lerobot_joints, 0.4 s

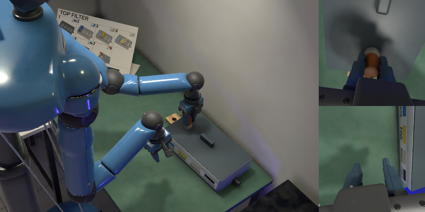R joints -15 -9 127 0 -105 -89, 402 -130 163, 23 6 -97, 94 24 24, 40. L joints -21 36 60 0 -96 -55, 606 11 126, 0 0 -100, -97 -24 0, 27. Torso joints 760. Base. Camera -127 -1035 1461, 35 62 -70, 90 -44 5
{"right_j1.pos": -15.3, "right_j2.pos": -8.5, "right_j3.pos": 127.2, "right_j4.pos": -0.4, "right_j5.pos": -104.7, "right_j6.pos": -89.5, "right_grip.pos": 42, "left_j1.pos": -21.2, "left_j2.pos": 36.0, "left_j3.pos": 60.1, "left_j4.pos": 0.0, "left_j5.pos": -95.9, "left_j6.pos": -54.9, "left_grip.pos": 28, "t1.pos": 760.0, "forward.pos": 0.0, "left.pos": 0.0, "turn_left.pos": 0.0}

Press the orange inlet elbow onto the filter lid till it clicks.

{"right_j1.pos": -15.4, "right_j2.pos": -8.5, "right_j3.pos": 127.2, "right_j4.pos": -0.4, "right_j5.pos": -104.7, "right_j6.pos": -89.4, "right_grip.pos": 42, "left_j1.pos": -21.3, "left_j2.pos": 36.1, "left_j3.pos": 59.0, "left_j4.pos": -0.4, "left_j5.pos": -95.0, "left_j6.pos": -54.8, "left_grip.pos": 17, "t1.pos": 759.9, "forward.pos": 0.2, "left.pos": -0.1, "turn_left.pos": 0.0}
